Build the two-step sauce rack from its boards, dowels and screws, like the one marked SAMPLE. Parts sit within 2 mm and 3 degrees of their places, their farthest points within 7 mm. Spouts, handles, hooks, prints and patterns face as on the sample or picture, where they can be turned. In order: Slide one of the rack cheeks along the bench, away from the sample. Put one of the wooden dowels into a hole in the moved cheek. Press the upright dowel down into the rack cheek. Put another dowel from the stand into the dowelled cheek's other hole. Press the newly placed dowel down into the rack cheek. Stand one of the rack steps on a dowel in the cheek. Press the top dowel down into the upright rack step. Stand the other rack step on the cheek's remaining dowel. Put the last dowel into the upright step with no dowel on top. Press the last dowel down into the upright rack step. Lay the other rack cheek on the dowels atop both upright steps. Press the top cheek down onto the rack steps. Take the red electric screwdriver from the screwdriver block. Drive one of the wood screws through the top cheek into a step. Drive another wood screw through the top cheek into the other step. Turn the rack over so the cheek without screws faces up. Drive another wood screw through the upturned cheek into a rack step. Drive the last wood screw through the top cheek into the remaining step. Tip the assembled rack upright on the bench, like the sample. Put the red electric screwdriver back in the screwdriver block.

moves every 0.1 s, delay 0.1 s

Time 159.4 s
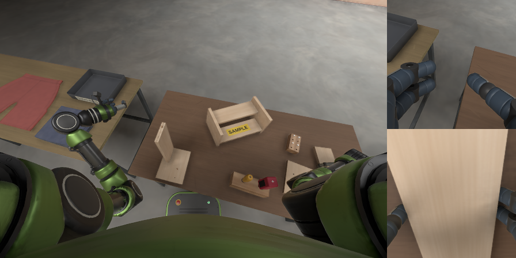C560 R705710301502600509401500515093t500446645i512556646m488556646e608639266 L411632362500551586600500500036t500527645i512474647m488474647e436654260 E500560

R499498499t500539496m500468499
R499493499t500540494i500465498m500465498
R499486499
R499475499
R499467500
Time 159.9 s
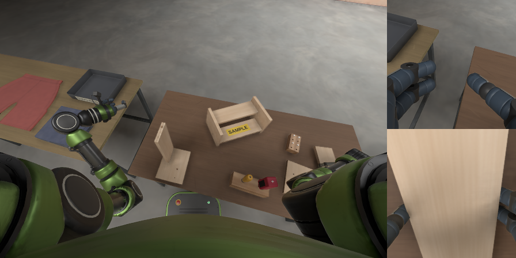C560 R705706301502600509401501515093t500446645i512556647m488556646e607639265 L410632362500551586600500500036t500527645i512474647m488474647e436654259 E500560

R499466499
R499470499
R499479499
hold
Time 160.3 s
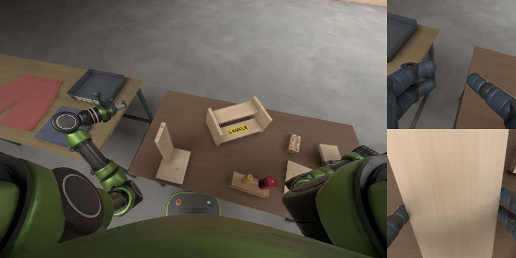C560 R705698301502600509401501515093t500446645i512556647m488556646e606640265 L410632362500551586600500500036t500527645i512474647m488474647e436654260 E500560

hold
hold
hold
R501493502501501499500
R504488505502501498500
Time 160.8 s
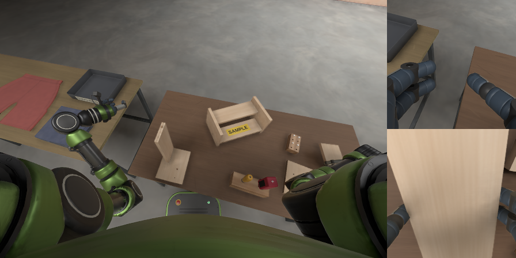C560 R705697301502600509401501515093t500446645i512556647m488556646e606640265 L410632362500551586600500500036t500527645i512474647m488474647e436654259 E500560

R508478510506502497500
R511470514509503495500
R512462516514506495500
R511457515517509495500
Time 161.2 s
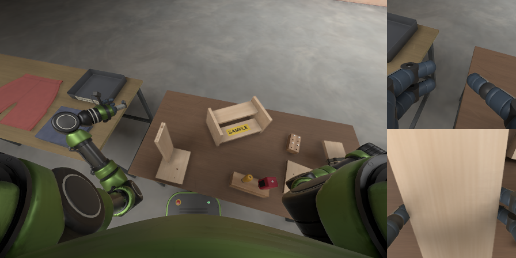C560 R708690305507598517402503518093t500446645i512556647m488556646e607639265 L410632362500551586600500500036t500527645i512474647m488474647e436654259 E500560

R508454512520511497500
R505452509522511498500
R503449507523511498500
R501447505524511498500
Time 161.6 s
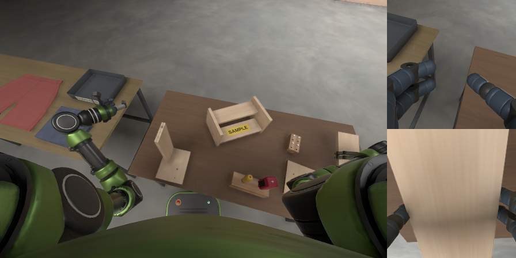C560 R711676310513592538405501530093t500446645i512556647m488556646e607640263 L410632362500551586600500500036t500527645i512474647m488474647e436654259 E500560

R500443504524511499500
R498442502525510499500
R496440501525509499500
R494440500525509500500
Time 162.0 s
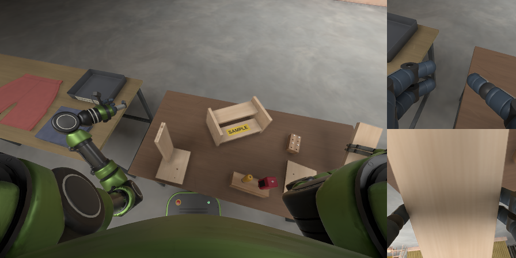C560 R711658311520579558409493540093t500446645i512556647m488556646e606641260 L410632362500551586600500500036t500527645i512474647m488474647e436654259 E500560

R491440498525508501500
R489441497525508501500
R487445491525508502500
R485449486525508503500
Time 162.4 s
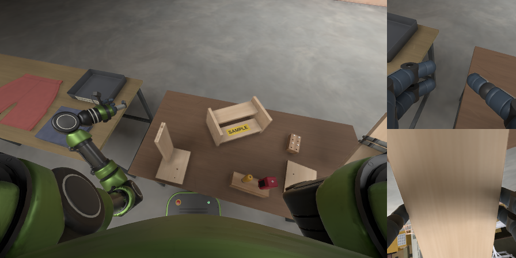C560 R708640312526561575413480545093t500446645i512556647m488556646e605642257 L410632362500551586600500500036t500527645i512474647m488474647e436654260 E500560

R483457476524509505500
R479465469523509506500
R475475464522509507500
R470483465522509509500
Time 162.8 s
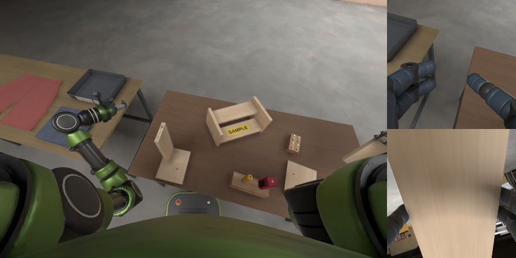C560 R703628304531542586419464547093t500446645i512556647m488556646e600645252 L410632362500551586600500500036t500527645i512474647m488474647e436654260 E500560

R465491477520506511500
R459496492519503512500
R453500511517499512500
R447503526515496513500
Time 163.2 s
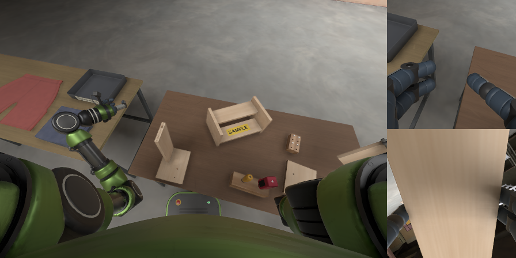C560 R693626299532528590426447543093t500446645i512556647m488556646e590650249 L411632363500551586600500500036t500527645i512474647m488474647e436654260 E500560

R443504536514493513500
R440505539514492514500
R439504539514492515500
R437504537514492516500
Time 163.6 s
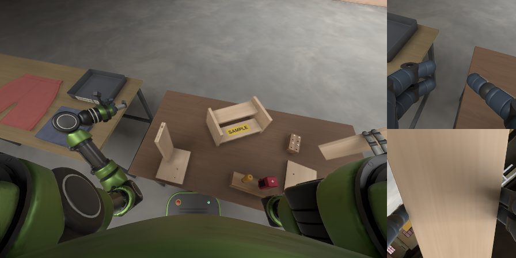C560 R676627310523518596433432529093t500445645i512556647m488556647e579653249 L411632363500551586600500500036t500527645i512474647m488474647e436654260 E500560

R436503536514491516500
R435501534513491516500
R434498532512490517500
R433495530511490517500
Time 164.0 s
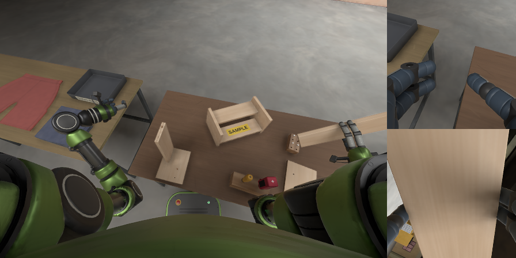C560 R656628322513506599444418512093t500445645i512556647m488556647e567655248 L411632362500551586600500500036t500527645i512474647m488474647e436654260 E500560

R432494529510489517500
R432495528509488516500
R433496529508486516500
R436497527507486515500
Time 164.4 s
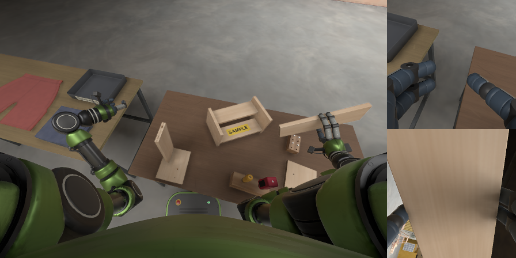C560 R635627332501497600460409498093t500445645i512555647m488555647e558655245 L411632362500551586600500500036t500527645i512474647m488474647e436654260 E500560

R453498520504489512500
hold
R489499503501497503500
R497499500
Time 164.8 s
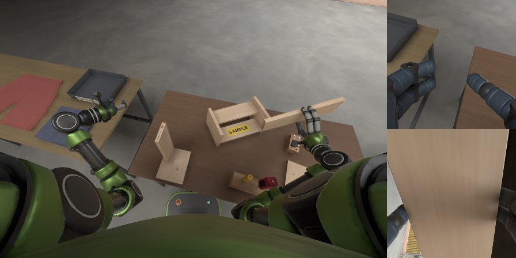C560 R621626338491492599472405490093t500445645i512555647m488555647e555655243 L411632362500551586600500500036t500527645i512474647m488474647e437654260 E500560

hold
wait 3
R501499499
hold
hold
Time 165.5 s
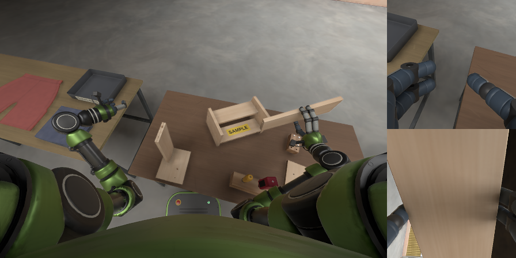C560 R620626338490492599472405489093t500445645i512555647m488555647e555655243 L411632362500551586600500500036t500527645i512474647m488474647e436654260 E500560

hold
hold
R480499507501495506500
R459499516502490511500
R440499522502486516500
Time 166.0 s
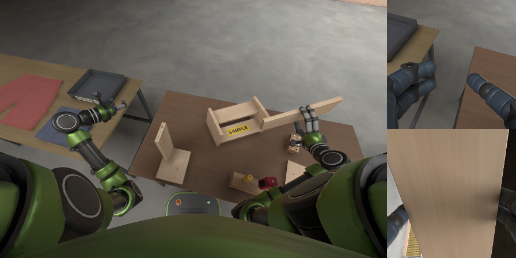C560 R618627339488491599475404488093t500445645i512555647m488555647e554655243 L411632362500551586600500500036t500527645i512474647m488474647e436654260 E500560

R433499522502484518500
R430500519501483520500
R430501516500483520500
R431502514498483520500
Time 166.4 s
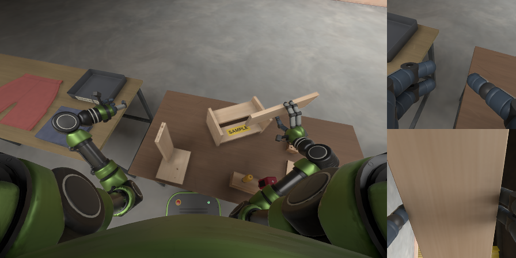C560 R597626346475486596496401484093t500445645i512555647m488555647e552655239 L411632362500551586600500500036t500527645i512474647m488474647e437654259 E500560

R432503512497483520500
R433503510495482520500
R434503508494482520500
R434504505493482519500
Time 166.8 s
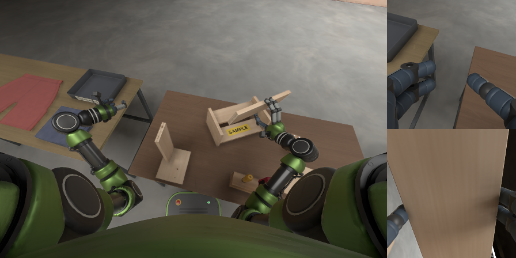C560 R573628351460482590522403490093t500445645i512555647m488555647e552655236 L411632362500551586600500500036t500527645i512474647m488474647e437654260 E500560

R435505503492482519500
R436506500491482518500
R437508497490482518500
R439511494488483517500
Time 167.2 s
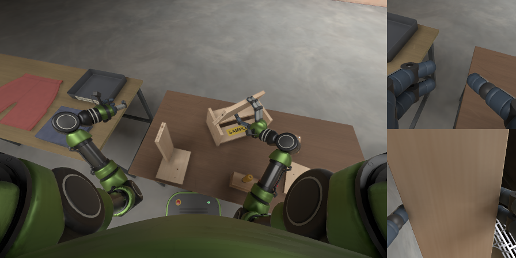C560 R556629352449480584539408502093t500445645i512555647m488555647e553655234 L411632362500551586600500500036t500527645i512474647m488474647e437654260 E500560

R440514491487483516500
R442516487486484515500
R443518483484484515500
R444519479483484514500t500541494i500467497m500467497
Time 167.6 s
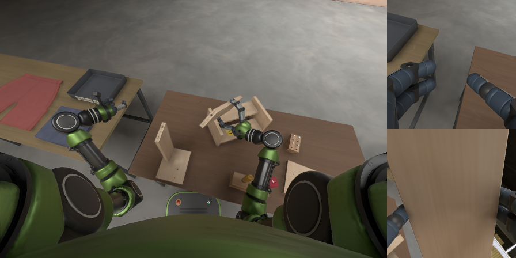C560 R537634349438482577553418523093t500445645i512555647m488555647e555654232 L411632362500551586600500500036t500527645i512474647m488474647e437654259 E500560

R446521476482484513500
R448521473482484512500
R449521471481484511500
R451521469481484510500
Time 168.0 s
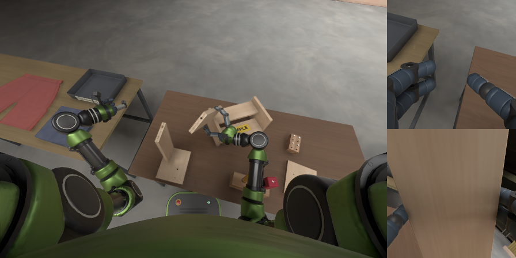C560 R517641341427487567558435549093t500445645i512555647m488555646e556654228 L411632362500551586600500500036t500527645i512474647m488474647e437654260 E500560

R453521466480485509500
R456522462480485508500
R459523459479485506500
R461524456479485505500
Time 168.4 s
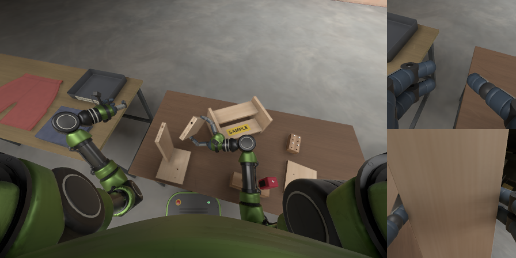C560 R503649330418493557553453570093t500445645i512555646m488555646e559653225 L411632362500551586600500500036t500527645i512474647m488474647e437654260 E500560

R464524453479485505500
R466524451479485504500
R469523449478484503500
R471520447478484502500
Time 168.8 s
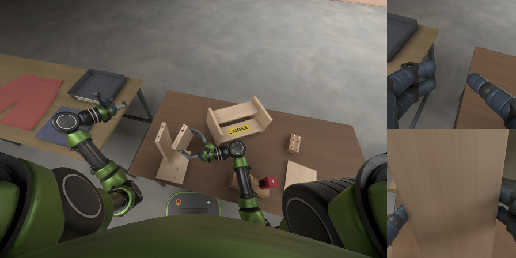C560 R492656317411500546544471585093t500445645i512555646m488555646e563652221 L411632362500551586600500500036t500527645i512474647m488474647e437654260 E500560

R473518447479484502500
R476516450481486502500
R480516457484488501500
R486516468489491500500
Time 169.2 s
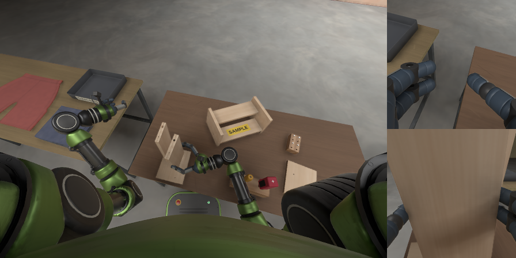C560 R483663300405508529528494596093t500445645i512556646m488556646e567651218 L411632363500551586600500500036t500527645i512474647m488474647e437654260 E500560

R492515478493493500500
R496513488
R499509494
hold
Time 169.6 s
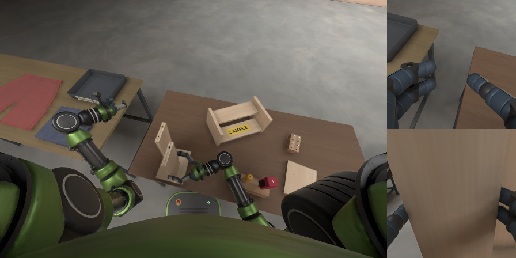C560 R480667294403509523523500597093t500445645i512556646m488556646e569651219 L411632363500551586600500500036t500527645i512474647m488474647e437654260 E500560

hold
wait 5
R500500499
R500500499500501500500
R500501499
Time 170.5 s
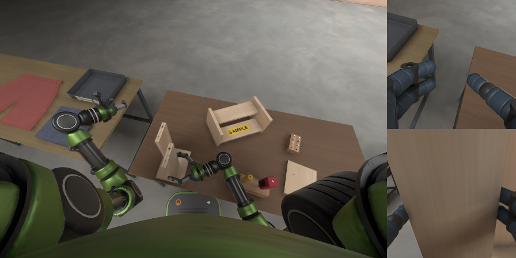C560 R480668294403509523523500597093t500445645i512556646m488556646e569651219 L411632363500551586600500500036t500527645i512474647m488474647e437654260 E500560

hold
R501501499
R501501499500501500500
R500501499
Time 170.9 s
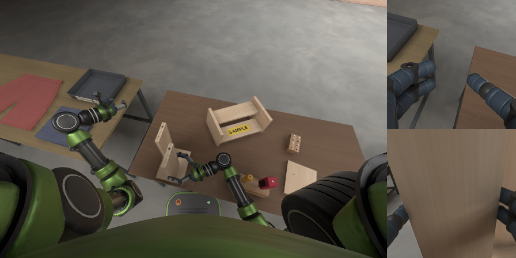C560 R480669294403509523524500597093t500445645i512556646m488556646e569651219 L411632363500551586600500500036t500527645i512474647m488474647e437654260 E500560

R500501498
R500502498
R501503498
R501504499
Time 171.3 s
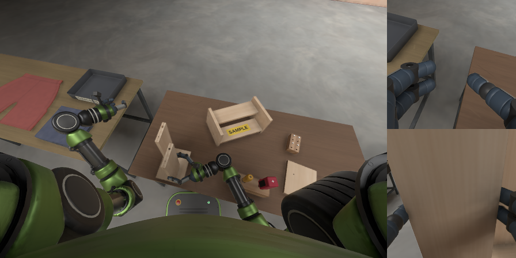C560 R480669294403510524524500597093t500445645i512556646m488556646e569651218 L411632363500551586600500500036t500527645i512474647m488474647e437654260 E500560

R501505499
R501505499
R501505499
hold
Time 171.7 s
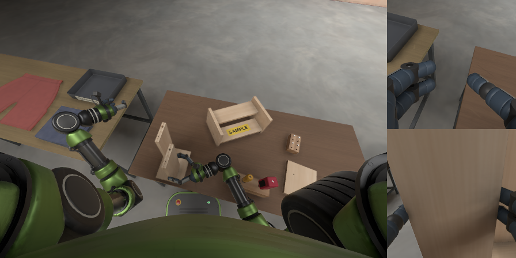C560 R480671294403509524524500597093t500446645i512556646m488556646e569651219 L411632363500551586600500500036t500527645i512474647m488474647e437654260 E500560

R500503499
hold
R500502499
hold
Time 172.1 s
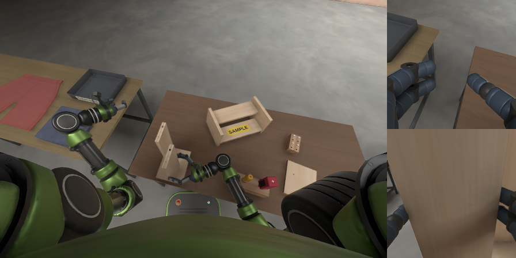C560 R480672294403509524524500597093t500446645i512556646m488556646e569651219 L411632363500551586600500500036t500527645i512474647m488474647e437654260 E500560

hold
R501502499t500543494i500465497m500465497
hold
R501504499
R501505499
R501507499
R501508499
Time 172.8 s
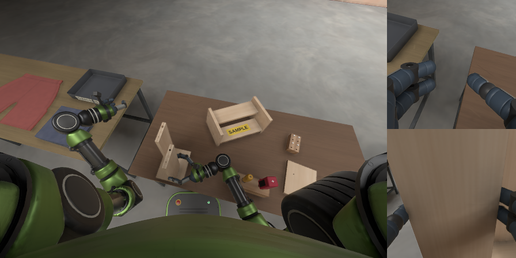C560 R480672295403509524524500597093t500446645i512556646m488556646e569651219 L411632363500551586600500500036t500527645i512474647m488474647e437654260 E500560

R500509499
R500510499
R501511499
R501511499
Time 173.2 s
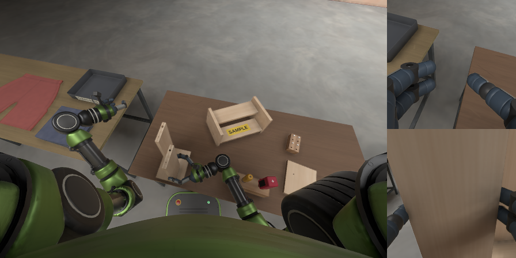C560 R480674295403508524524499597093t500446645i512556646m488556646e569651220 L411632363500551586600500500036t500527645i512474647m488474647e437654260 E500560

R501512499
R501512499
hold
R501511499
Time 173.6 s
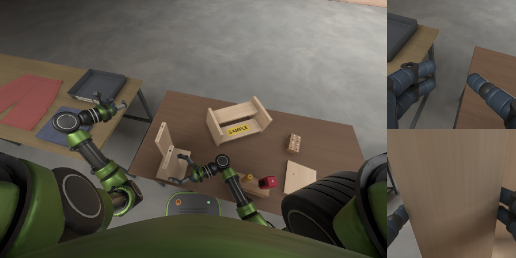C560 R480675295403508524524499597093t500446645i512556646m488556646e568651220 L411632363500551586600500500036t500527645i512474647m488474647e437654260 E500560

hold
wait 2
R501507499
R501506499
R501504499
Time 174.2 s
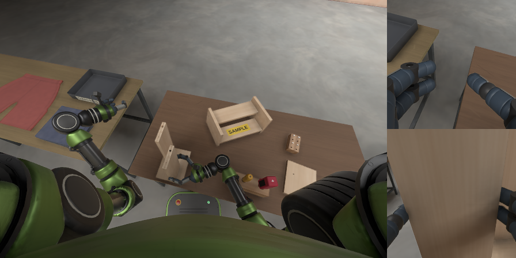C560 R480675295403508524524499597093t500446645i512556646m488556646e568651220 L411632363500551586600500500036t500527645i512474647m488474647e437654260 E500560

R500503499t500533497i500473499m500473499
Rt500511501i500491501m500491501
Rt500499500i500501500m500501500
Rt500498500i500502500m500502500
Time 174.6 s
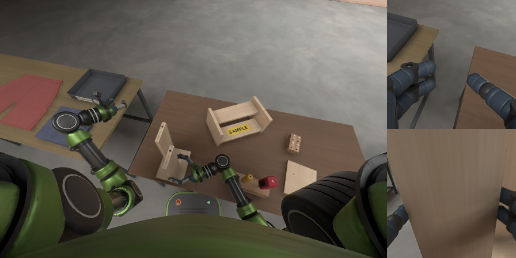C560 R480675295403509524524499597095t500445645i512557646m488556646e569651220 L411632363500551586600500500036t500527645i512474647m488474647e437654260 E500560

Rt500497500i500503500m500503500
Rt500497500i500504500m500503500
Rt500491500i500507500m500507500
Rt500493500i500504500m500504500
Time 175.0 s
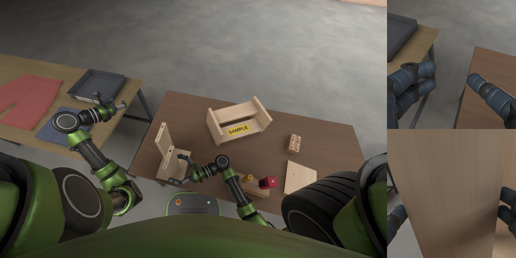C560 R480676294403509524524500597102t500441645i512561646m488560646e569651219 L411632363500551586600500500036t500527645i512474647m488474647e437654260 E500560

hold
Rt500499500
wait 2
R503499498
R506499497
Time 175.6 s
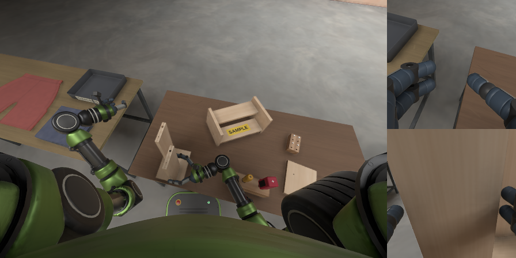C560 R480676294403509524524500597112t500435645i512564646m488564646e569651219 L411632363500551586600500500036t500527645i512474647m488474647e437654260 E500560

R512499496
R517499495
R521500495500500498500
R521501497499500496500
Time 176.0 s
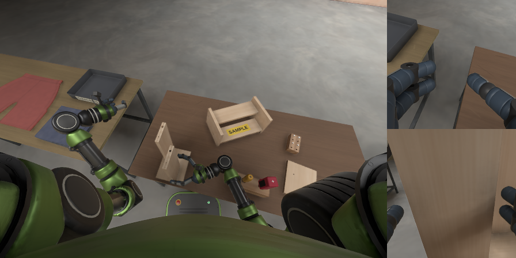C560 R486675293403510524524500597112t500435645i512564646m488563646e568651217 L411632363500551586600500500036t500527645i512474647m488474647e437654260 E500560

R519501503498501491500
R517501511498503486500t500506500i500495500m500495500
R516499522498505482500t500513500i500487500m500487500
R517495531499508479500t500513500i500487500m500487500
